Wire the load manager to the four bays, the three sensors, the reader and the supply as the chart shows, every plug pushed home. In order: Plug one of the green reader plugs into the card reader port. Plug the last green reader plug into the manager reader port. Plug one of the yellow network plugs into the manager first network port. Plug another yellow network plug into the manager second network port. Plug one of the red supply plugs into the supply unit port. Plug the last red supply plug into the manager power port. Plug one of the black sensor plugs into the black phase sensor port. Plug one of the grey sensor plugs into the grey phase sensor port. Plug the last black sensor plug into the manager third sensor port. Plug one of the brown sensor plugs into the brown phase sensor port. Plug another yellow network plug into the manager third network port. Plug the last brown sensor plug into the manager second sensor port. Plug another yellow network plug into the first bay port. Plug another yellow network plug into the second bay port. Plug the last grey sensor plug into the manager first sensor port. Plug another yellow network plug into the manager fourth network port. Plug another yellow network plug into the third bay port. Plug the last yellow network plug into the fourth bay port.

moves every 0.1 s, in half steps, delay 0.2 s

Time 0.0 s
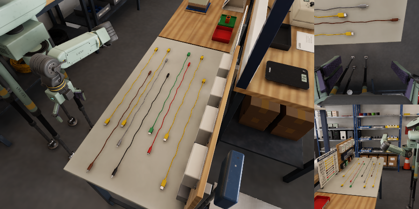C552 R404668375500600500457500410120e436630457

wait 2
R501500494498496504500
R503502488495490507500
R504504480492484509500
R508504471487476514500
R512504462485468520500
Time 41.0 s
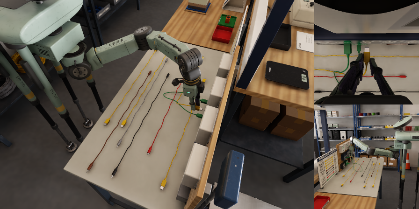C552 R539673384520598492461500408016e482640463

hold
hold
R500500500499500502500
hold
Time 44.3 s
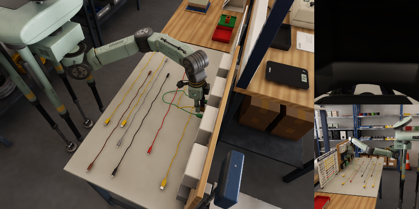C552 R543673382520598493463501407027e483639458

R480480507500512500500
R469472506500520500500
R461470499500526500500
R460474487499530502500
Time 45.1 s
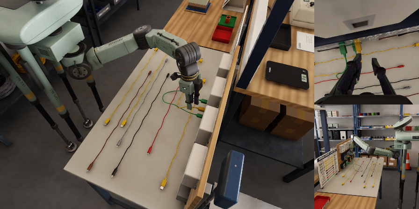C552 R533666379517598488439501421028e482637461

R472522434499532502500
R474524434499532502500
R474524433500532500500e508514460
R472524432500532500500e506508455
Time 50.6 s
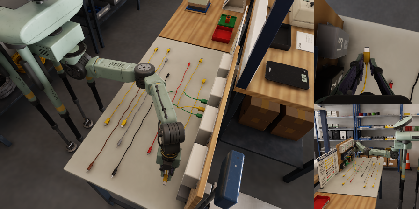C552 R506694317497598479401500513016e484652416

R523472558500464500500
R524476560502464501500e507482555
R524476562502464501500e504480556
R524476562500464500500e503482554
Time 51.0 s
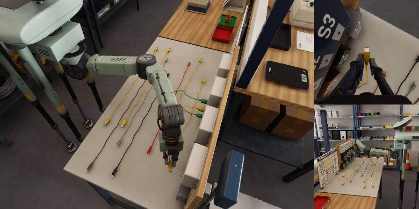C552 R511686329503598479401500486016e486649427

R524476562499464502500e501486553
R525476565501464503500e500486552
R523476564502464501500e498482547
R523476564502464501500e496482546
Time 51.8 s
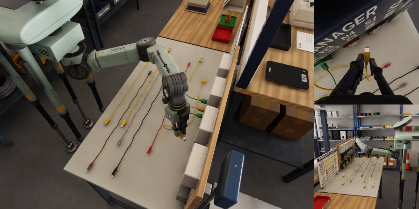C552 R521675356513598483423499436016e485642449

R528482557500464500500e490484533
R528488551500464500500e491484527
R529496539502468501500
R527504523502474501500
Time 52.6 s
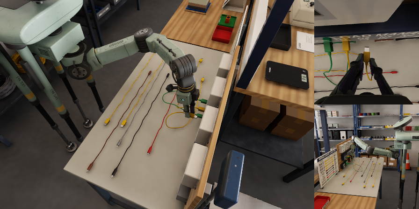C552 R532672373518598491458500409016e483639456

R505504498500496500500
R504504500
R503502499
hold
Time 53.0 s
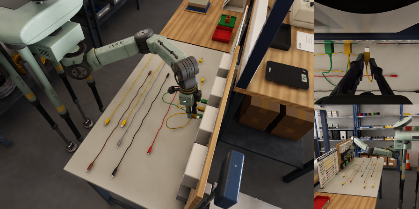C552 R534673373519598492461500408016e484639455

hold
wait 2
R505498498500498500500
R511498494500496500500
R514500493
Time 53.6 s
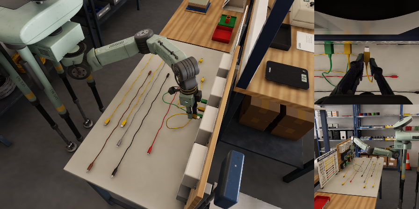C552 R534673373519598492462500408016e484639455

R511500494
R513500495499500497500
R513500495
R514500493
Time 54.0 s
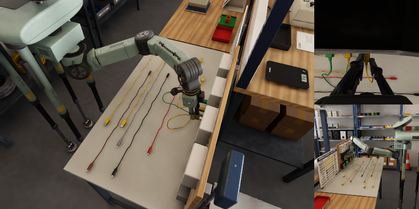C552 R537673372519598493463500407016e484639452

R514500493
R517500492497500497500
R518500493
R508500497
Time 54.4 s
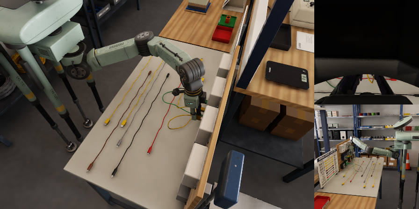C552 R539673371519598493463500407016e484639450

R500500500499500497500
hold
hold
R500500500
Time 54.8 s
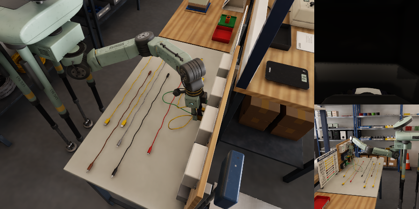C552 R539673371519598492463500407016e484639451

hold
hold
R500500500500500500512
hold
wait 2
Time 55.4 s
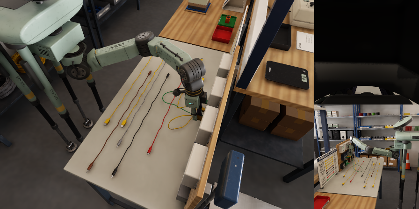C552 R539673371519598492463500407021e484639451

hold
hold
R492492503500506500500
R480480507500514500500e496488516
R466470509500520500500e492482523
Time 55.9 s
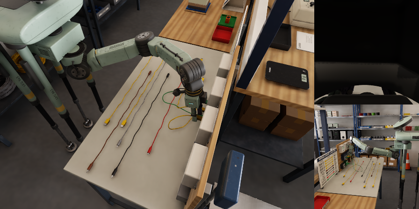C552 R539673371519598492463500407028e484639451

R459468509502526501500
R455474503502530501500
R456484496502530501500
R458492491503532499518
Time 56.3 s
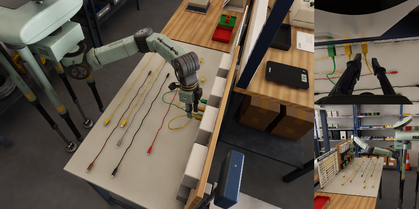C552 R531667372518598489448501415028e483636456

R458498486503534499500
R458506482503534499500e500504504
R459512478503534499500e500502500
R458516476503534499500
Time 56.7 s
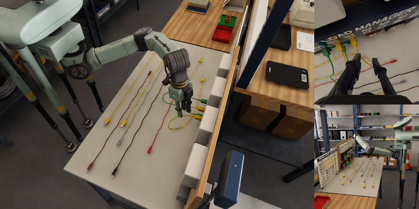C552 R522665370516598487429502430038e483637458

R458518476503534499500
R458522476501536498500
R456528475501536498500
R456532475501536498500
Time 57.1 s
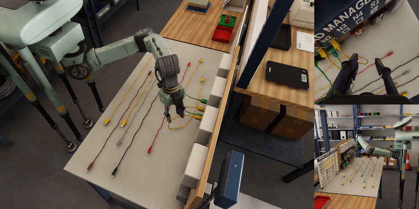C552 R513669365514598485413505451046e484640457

R454534474501538498500
R454538476501538498500e506518492
R456540477501536498500
R457542478501536498500
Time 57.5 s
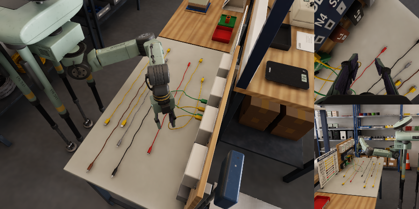C552 R503676360511598482403507477046e485645456

R460544476502538496500
R464546478502538496500
R468550482501538498500
R477550488500534500500e504532500
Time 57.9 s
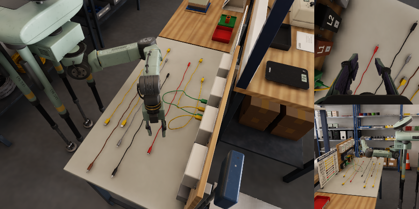C552 R494685355509598480401510504046e487651453

R484548491498532499500e503530503
R489540495498526499500e502526501
R496528498500518500500e501520503
R498518499500512500500e500512504
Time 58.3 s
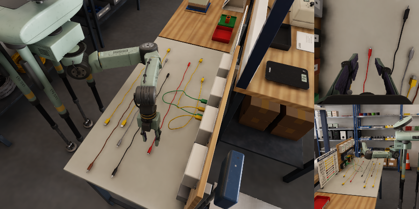C552 R489696352504598478405511529046e487658453

R500512500500506500500
R500508500500504500500
R500506500
hold
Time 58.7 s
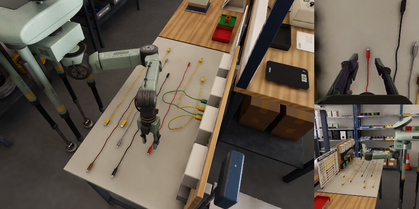C552 R489700352503598478407511536046e487659453

hold
R500500500
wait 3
R500520500500502500475
R500540500
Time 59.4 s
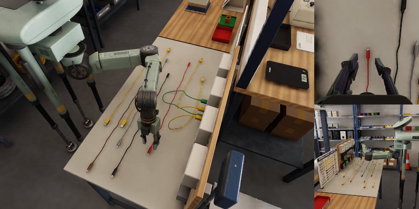C552 R489700352502598478408511537046e487660454

R500544500502502501500
R500536500
R500526500
R500516500
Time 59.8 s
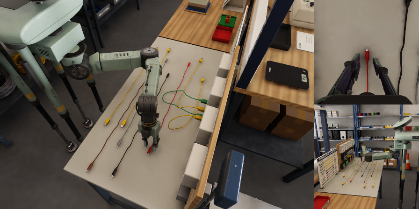C552 R489708352502598479408510538027e488665454

R500510500
R500506500
R500504500
R500504500500500500479
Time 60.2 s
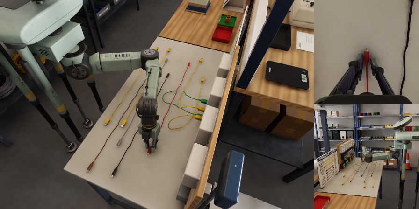C552 R489711352502598479408510538021e487666454

hold
hold
hold
hold
hold
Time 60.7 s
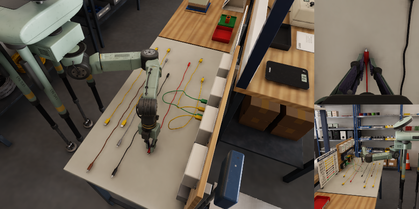C552 R489711352502598479408510538012e487666454

hold
hold
hold
hold
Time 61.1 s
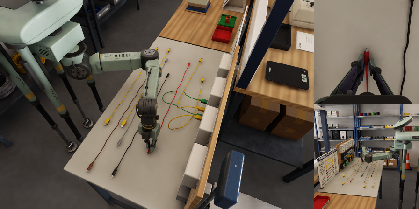C552 R489711352502598479408510538012e487666454

R500480500500492500500e502482501
R502456501500482500500e500468500
R506428507500472500500e499452497
R511414515500466500500e497446503
R523410532500464500500
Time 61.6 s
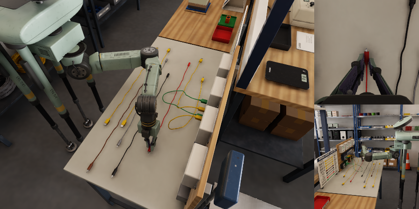C552 R490702352505598479404510527012e487660454

R536414548500464500500
R546422561500464500500
R551430569502466501500e483458545
R557434576502466501500e480462552
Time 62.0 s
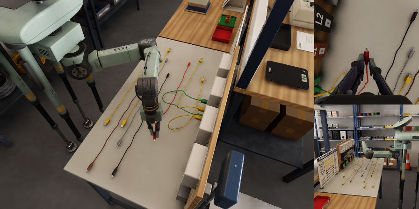C552 R496684362510598480401511500012e485651460

R557438576500468500500e480468548
R558450579500466500500e479472543
R562460583501462498500e479478545
R563474588503462499500e479486545
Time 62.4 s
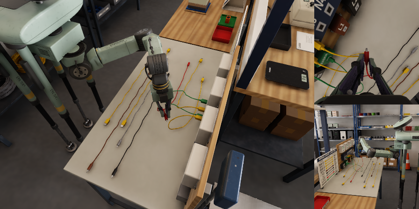C552 R509671378514598484404510475012e481643471

R565484588502462501500e479492543
R565498588500462500500e479498543
R562512585501462498500e481504540
R561536582501464498500e484516539
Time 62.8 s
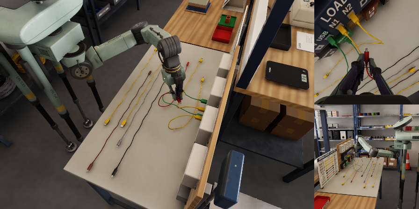C552 R522667397518598489414510449012e477642480

R556558574500468500500e486528538
R549576564500472500500e490538533
R545584558501472498500e493542527
R551582543501470498500e499536513
